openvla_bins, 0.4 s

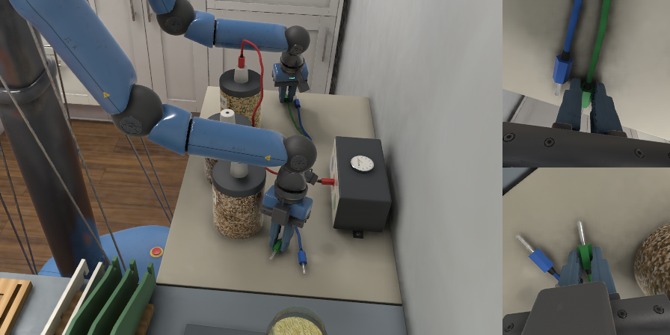R 62 164 1099, -13 85 50, -90 -32 30, 17. L 105 -213 1513, -6 56 83, -99 9 -14, 17. Base. Camera 1728, 3 -74 -67

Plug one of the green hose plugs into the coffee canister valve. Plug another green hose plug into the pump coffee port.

138 106 108 127 99 107 1 130 101 96 105 136 114 0 128 128 128
